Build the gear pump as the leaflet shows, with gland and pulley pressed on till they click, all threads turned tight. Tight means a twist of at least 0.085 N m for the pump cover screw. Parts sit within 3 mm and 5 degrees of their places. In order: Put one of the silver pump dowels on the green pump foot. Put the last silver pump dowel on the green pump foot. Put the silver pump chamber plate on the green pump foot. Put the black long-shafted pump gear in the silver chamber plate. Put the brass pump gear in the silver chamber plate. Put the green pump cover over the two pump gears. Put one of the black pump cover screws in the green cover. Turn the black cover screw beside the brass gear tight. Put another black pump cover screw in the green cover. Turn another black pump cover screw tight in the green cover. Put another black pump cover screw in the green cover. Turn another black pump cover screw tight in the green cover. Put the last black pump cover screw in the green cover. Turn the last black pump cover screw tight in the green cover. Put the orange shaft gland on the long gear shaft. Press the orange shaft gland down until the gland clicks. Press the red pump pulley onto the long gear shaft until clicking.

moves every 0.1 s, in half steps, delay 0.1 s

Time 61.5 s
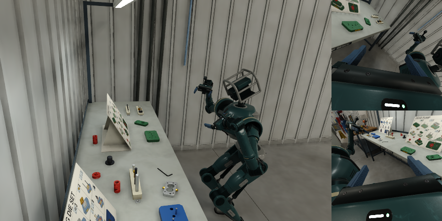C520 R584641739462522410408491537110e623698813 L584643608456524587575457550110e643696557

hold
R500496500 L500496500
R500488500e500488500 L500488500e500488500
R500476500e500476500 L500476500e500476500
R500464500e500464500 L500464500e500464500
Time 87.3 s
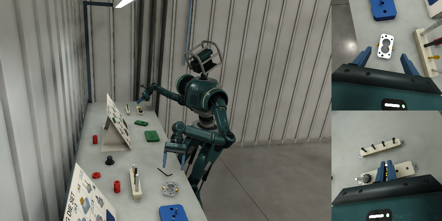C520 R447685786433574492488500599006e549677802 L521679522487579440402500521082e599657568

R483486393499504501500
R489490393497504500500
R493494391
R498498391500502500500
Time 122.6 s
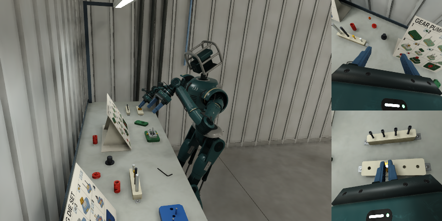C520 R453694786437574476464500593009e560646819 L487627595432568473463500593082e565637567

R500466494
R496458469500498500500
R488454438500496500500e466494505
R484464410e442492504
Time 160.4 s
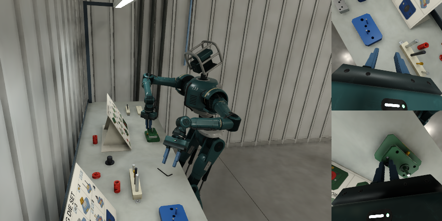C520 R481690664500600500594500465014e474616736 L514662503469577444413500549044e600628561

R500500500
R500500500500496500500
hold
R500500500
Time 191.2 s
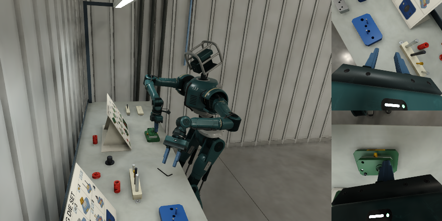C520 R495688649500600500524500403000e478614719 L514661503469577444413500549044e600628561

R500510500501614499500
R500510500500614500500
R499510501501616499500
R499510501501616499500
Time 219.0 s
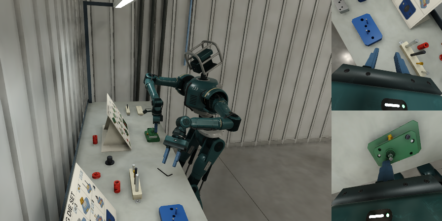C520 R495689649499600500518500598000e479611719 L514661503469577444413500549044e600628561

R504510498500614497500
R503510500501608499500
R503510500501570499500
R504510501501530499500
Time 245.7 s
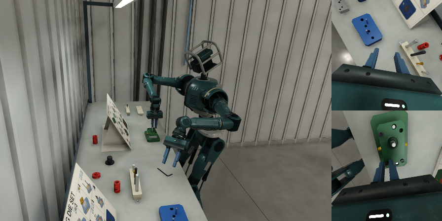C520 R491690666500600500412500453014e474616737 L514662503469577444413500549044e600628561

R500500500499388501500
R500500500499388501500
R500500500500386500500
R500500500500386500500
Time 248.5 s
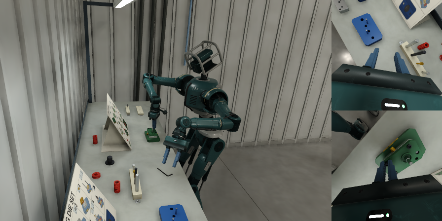C520 R491690666500600500454500411009e474616737 L514662503469577444413500549044e600628561

R497500503501614499500
R499500504501614499500
R499500504503614500500e500492500
R499500504503612500500
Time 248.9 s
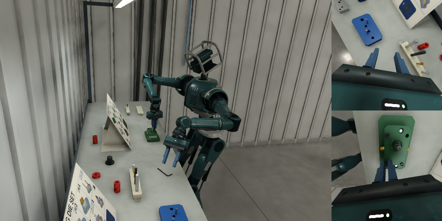C520 R491690666500600499404500473009e474616737 L514662503469577444413500549044e600628561

R499500504503612500500
R499500504501614499500e501492499
R500498506501614499500
R500498506503614497500
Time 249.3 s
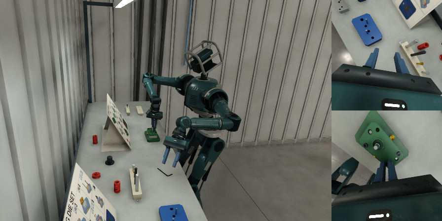C520 R491690666500600499414500551009e474614736 L514662503469577444413500549044e600628561

R502498504503612497500e501492499
R502498504501612499500
R502498504501612499500
R502498504501614499500e503488497
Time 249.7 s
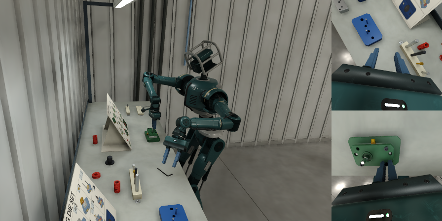C520 R491690666500600499478501598009e474613736 L514662503469577444413500549044e600628561

R502498504503614497500
R502498504503612497500
R500498503501612499500
R501498501503598500510
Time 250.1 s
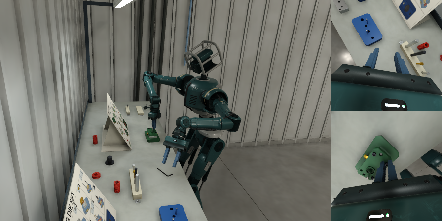C520 R491690666500600499556501583009e475611736 L514662503469577444413500549044e600628561

R501498501503524500505
R501498501500440500500e500498500
R500500500500396500500
R500500500499388501500
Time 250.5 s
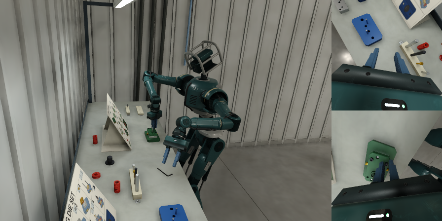C520 R491690666500600500555500583014e475611736 L514662503469577444413500549044e600628561

R500502500499388501500
R500502500500386500500
R500500500500386500500
R500498500499386501500
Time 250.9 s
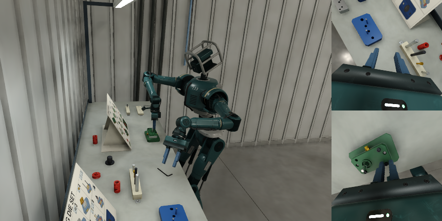C520 R491690666500600500478500597014e474613736 L514662503469577444413500549044e600628561

R500500500499386501500e499502504
R500500500500388500500
R500500500500388500500
R500500500499388501500
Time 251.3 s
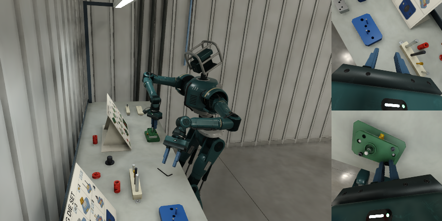C520 R491690666500600500414500550014e474614737 L514662503469577444413500549044e600628561

R500500500499386501500
R500500500500386500500e500500500
R500500500500388500500
R500500500499388501500
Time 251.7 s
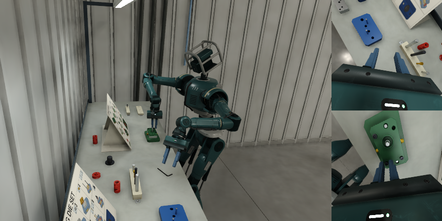C520 R491690666500600500404500471014e474615737 L514662503469577444413500549044e600628561

R500500500499388501500
R500500500500386500500
R500500500500386500500
R500500500499386501500e500502500
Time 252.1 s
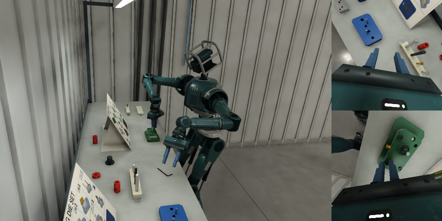C520 R491690666500600500455500411014e474617737 L514662503469577444413500549044e600628561

R500500500499388501500
R500500500499388501500
R500500500500388500500
R500500500500388500500
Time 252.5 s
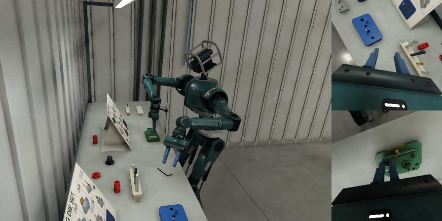C520 R491690666500600499534500406014e474618738 L514662503469577444413500549044e600628561

R500500500500386500500e500498500
R500500500499386501500
R500500500499386501500
R500500500500396503500
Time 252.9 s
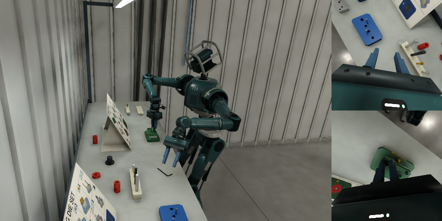C520 R491690666500600500587499451014e474618738 L514662503469577444413500549044e600628561

R500500500501432501500
R500500500500474500500
hold
hold
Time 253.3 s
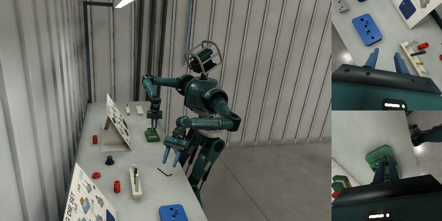C520 R491690666500600500600500500014e474618738 L514662503469577444413500549044e600628561

R500500500500546500486
R500500500500590500500e501490499
R499500499501612499500
R499500499501612499500
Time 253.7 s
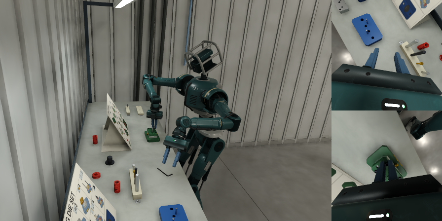C520 R491690666500600500595500469009e474618738 L514662503469577444413500549044e600628561

R499500499500614500500
R497500500500614500500
R497500500500614500500
R497500500500612500500e501492496
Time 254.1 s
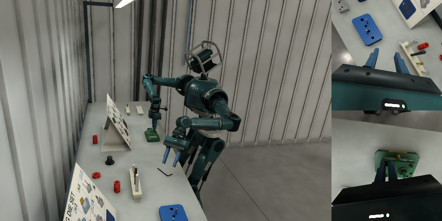C520 R491690666500600500533500406009e474617737 L514662503469577444413500549044e600628561

R496500502500612500500
R496500502501614499500
R497500503501614499500
R497500503503614500500e501490499
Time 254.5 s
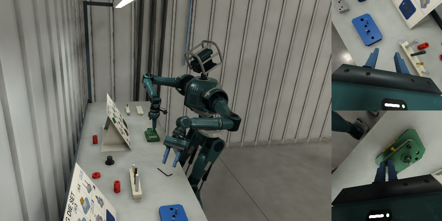C520 R491690666501600499454500411009e474617737 L514662503469577444413500549044e600628561

R496500504503614500500
R497500506503612500500
R497500506503612500500
R497500506503614500500
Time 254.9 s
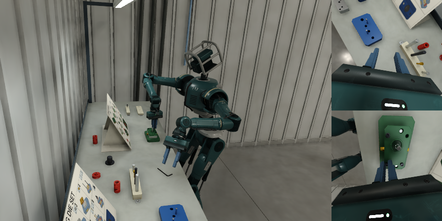C520 R491690665500600499404500472009e474615737 L514662503469577444413500549044e600628561

R499500504503614500500e501488499
R500500506503612500500
R500500506503612497500
R500500506503614497500
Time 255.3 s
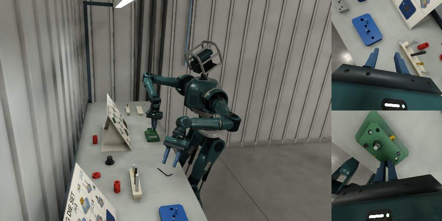C520 R491690665499600499414500551009e474614736 L514662503469577444413500549044e600628561

R500500506503614497500
R502500504503612500500e501486499
R502500504503612500500
R502500504501612499500
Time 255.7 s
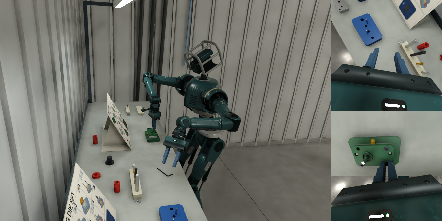C520 R491690666500600499468501595009e474613736 L514662503469577444413500549044e600628561

R503500503501614499500
R503500503501614499500
R503500503501614499500e501490499
R501500501500598497510
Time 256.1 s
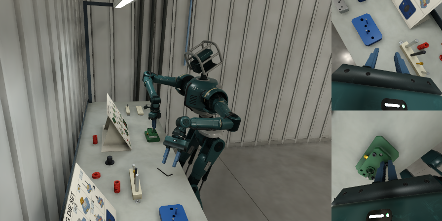C520 R491690666499600499548501588009e475612736 L514662503469577444413500549044e600628561

R501500501501522499505
R500500500501440499500
R500500500500396500500
R500500500500386500500e499502504
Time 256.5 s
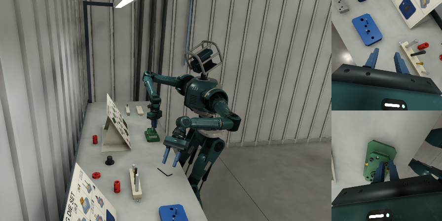C520 R491690666500600500556500583014e474612736 L514662503469577444413500549044e600628561

R500500500499386501500
R499498499499388501500
R500500500500388500500
R500500500500386500500
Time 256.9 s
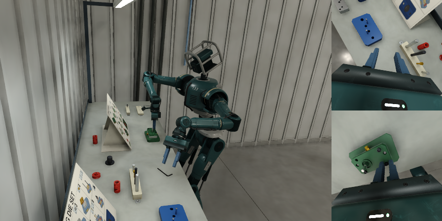C520 R491690666500600500478500598014e474613736 L514662503469577444413500549044e600628561

R500500500499386501500
R500500500499386501500e499502504
R500500500499388501500
R500500500500388500500
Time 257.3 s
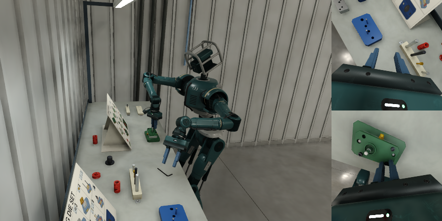C520 R491690666500600500414500550014e474614737 L514662503469577444413500549044e600628561

R500500500500388500500
R500500500499386501500
R500500500499386501500e500500500
R500500500500386500500
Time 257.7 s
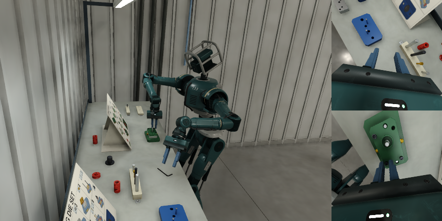C520 R491690666500600500404500472014e474616737 L514662503469577444413500549044e600628561

R500500500500388500500
R500500500500388500500
R500500500499388501500
R500500500499386501500
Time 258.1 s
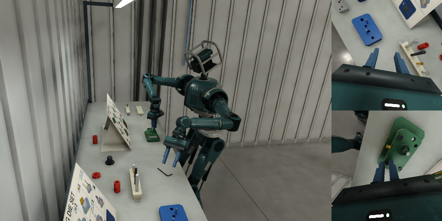C520 R491690666500600500455500411014e474617737 L514662503469577444413500549044e600628561

R500500500499386501500e500500500
R500500500500388500500
R500500500500388500500
R500500500500388500500
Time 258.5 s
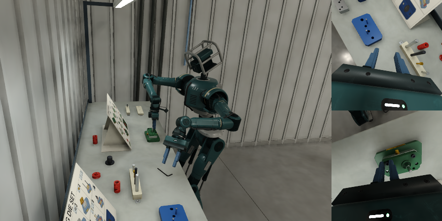C520 R491690666500600500534500406014e474617737 L514662503469577444413500549044e600627561

R500500500499386501500
R500500500499386501500
R500500500499388501500e501494499
R500500500499394501500
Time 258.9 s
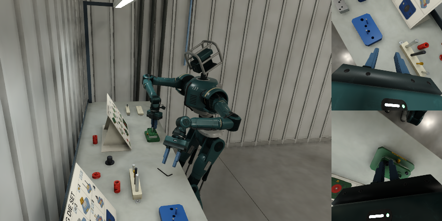C520 R491690666500600500592500460014e474618738 L514662503469577444413500549044e600628561

R500500500501432501500
R500500500501474501500
R500500500
hold
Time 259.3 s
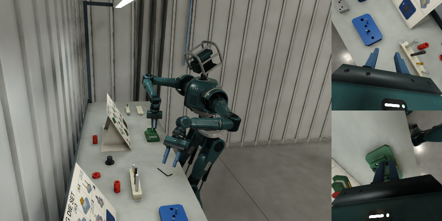C520 R491690666500600500600500500014e474618737 L514662503469577444413500549044e600628561

R500500500500508500486
R500500500500546500500
R500500500500586500500
R499500499501608499500
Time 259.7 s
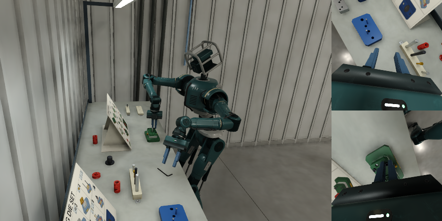C520 R491690666500600500599500487009e474618737 L514662503469577444413500549044e600628561

R499500499500612497500
R499500501499612499500
R499500501500614500500e500492503
R499500501501614499500
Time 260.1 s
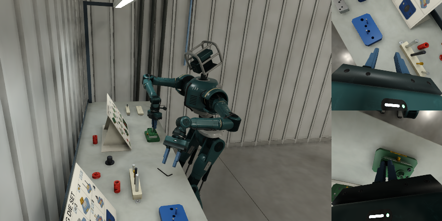C520 R491690666500600499552499415008e474618737 L514662503469577444413500549044e600628561

R499500501501614499500
R499500501500612500500
R497500503501612501500e501488499
R497500503501612499500
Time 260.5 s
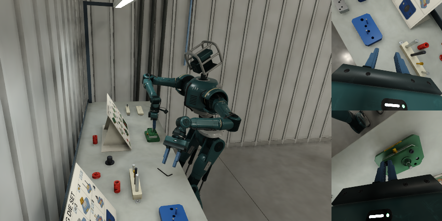C520 R491690666500600499474499403008e474616737 L514662503469577444413500549044e600628561

R497500503501614499500
R497500503501614499500
R499500504503612500500
R499500504503614500500
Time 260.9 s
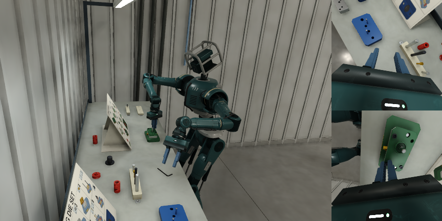C520 R491690666500600499417500444008e474616737 L514662503469577444413500549044e600628561

R499500504503614500500e501486499
R499500504501612499500
R499500504501612499500
R499500504501614499500
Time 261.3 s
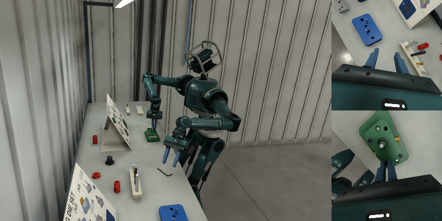C520 R491690666500600499402500522008e474614737 L514662503469577444413500549044e600628561

R500500506503614497500
R502500504503614497500
R500500503503614500500e501490496
R499500501503614500500
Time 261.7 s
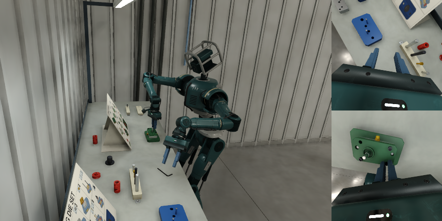C520 R491690666500600499458501591009e474614736 L514662503469577444413500549044e600628561

R497500503501614499500
R497500503501614499500e501488501
R499500504501606499500
R500500503501568499500
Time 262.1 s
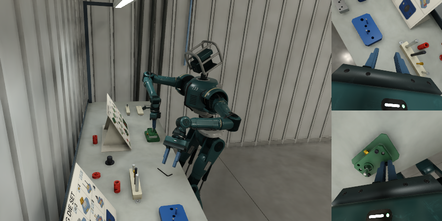C520 R491690666500600499527500596008e474612736 L514662503469577444413500549044e600628561

R500500503500528500500
hold
hold
R500500503501546499500
